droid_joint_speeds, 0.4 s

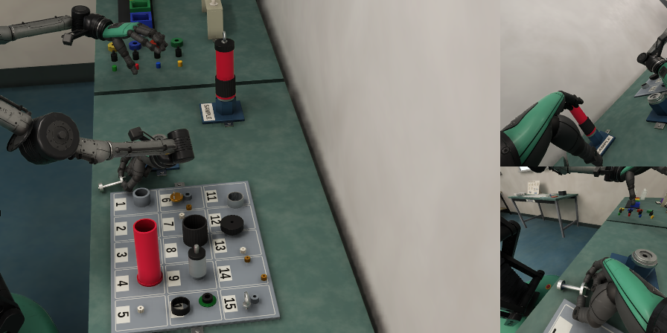R joints 41 14 -35 38 81 -89 -64, 415 -114 4, -59 13 -79, 22 97 -1, 14, tips 17 26 107, 18 66 108, 7 44 67, -10 41 60, -21 41 54. L joints 35 18 -7 52 104 -62 -92, 620 166 154, 39 -60 -70, -39 59 -71, 96, tips 15 12 123, 21 -106 124, 4 -106 125, -12 -107 122, -28 -104 102. Torso joints 341. Base. Camera -124 -1665 1184, 41 71 -58, 86 -50 0

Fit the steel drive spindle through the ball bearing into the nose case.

[0.20, -0.07, 0.00, -0.25, -0.01, -0.06, -0.07, 0.89, 0.000, 0.000, 0.000, 0.000, 0.000, 0.000, 0.000, 0.000, 0.000, -0.002, 0.001, 0.003, 0.000, 0.000, 0.000, 0.00, 0.00, 0.00, 0.00, 0.00, 0.00, 0.00, 0.00, 0.000, 0.000, 0.000, 0.000, 0.000, 0.000, 0.000, 0.000, 0.000, 0.000, 0.000, 0.000, 0.000, 0.000, 0.000, 0.000, 0.000, 0.000, 0.000]
